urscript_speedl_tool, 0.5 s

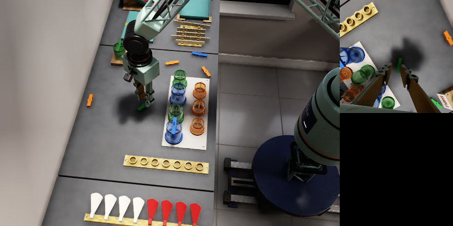R -100 1084 787, 2 100 -1, -71 2 70, 33. Base. Camera 1979, 0 84 55, 100 0 0

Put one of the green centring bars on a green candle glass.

speedl(in_tool([-0.002, 0.020, 0.045, 0.01, 0.00, 0.06]), a=5)
rq_move(207)
set_base([0.000, 0.000, 0.000])
